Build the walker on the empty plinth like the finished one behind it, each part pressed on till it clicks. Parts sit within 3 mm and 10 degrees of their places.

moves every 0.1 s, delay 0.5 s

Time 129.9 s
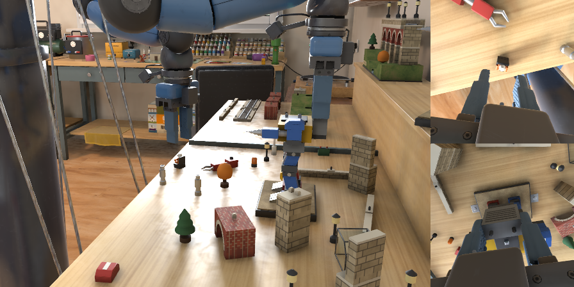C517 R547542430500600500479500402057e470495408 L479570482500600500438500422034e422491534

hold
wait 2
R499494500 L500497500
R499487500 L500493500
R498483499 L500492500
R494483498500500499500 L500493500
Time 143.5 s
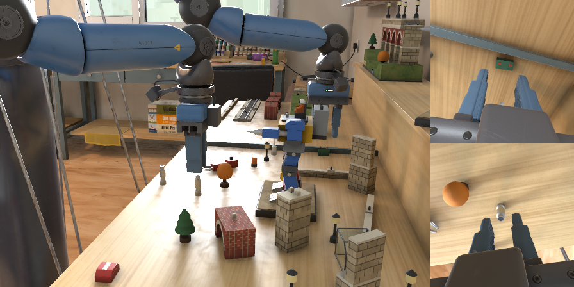C517 R491572442500600500479500402027e428503394 L569576503499600500599501489038e493496504

R501512502
R501516501
R501518500
R500515500
R499510500
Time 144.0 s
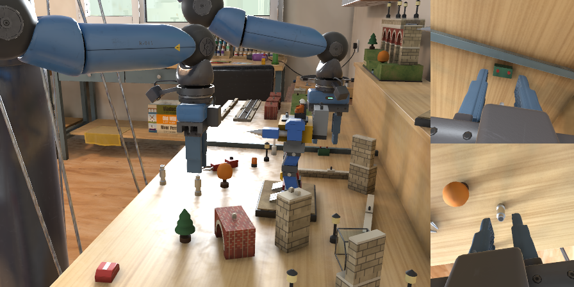C517 R491573442500600500479500402027e428503394 L569578504500600500599500488038e493495504

R499505500
hold
hold
R500499500500500500473
hold
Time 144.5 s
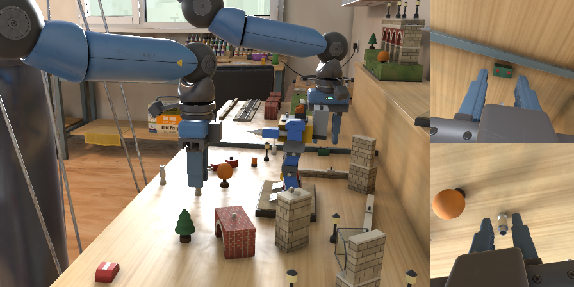C517 R491581442500600500479500402027e429503395 L569578504500600500599500488038e493495503

R500500500
hold
hold
hold
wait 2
R500496500
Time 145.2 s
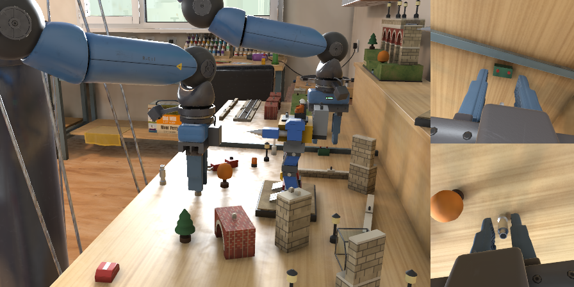C517 R491582442500600500479500402013e429503395 L569578504500600500599500488038e493495503

R500490500
R500481500
R500473500
R500465500
R501460500
R506458498
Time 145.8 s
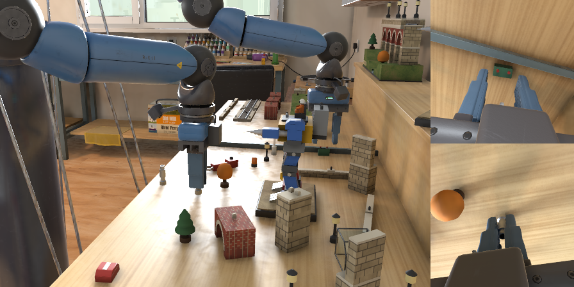C517 R491580442500600500479500402012e429503395 L569578504500600500599500488038e493495503

R512457496500500500500
R523457494501500499500
R532457492501500498500
R540457490501500496500
R545458489502500494500
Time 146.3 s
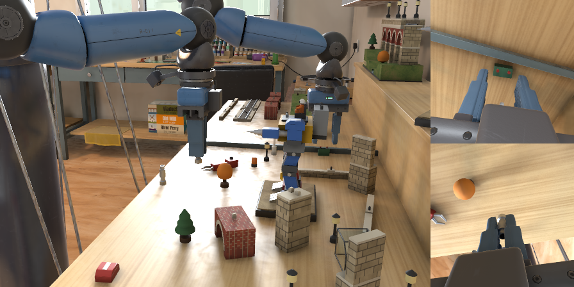C517 R492561442500600500479500402012e428503394 L569578504500600500599500488038e493495503

R547462488502500494500
R547467487501500495500
R546475487500500496500
R545485487499501497500
R542495488499501500500
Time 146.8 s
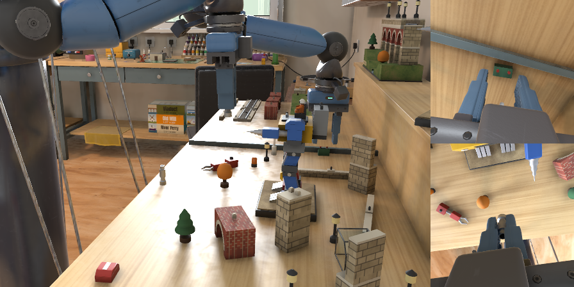C517 R511537437506600503479505402012e439503401 L569578504500600500599500488038e493495503

R538503489498500503500
R529511491498500504500
R520516493498500505500
R510514496498500505500
R502509499499500505500
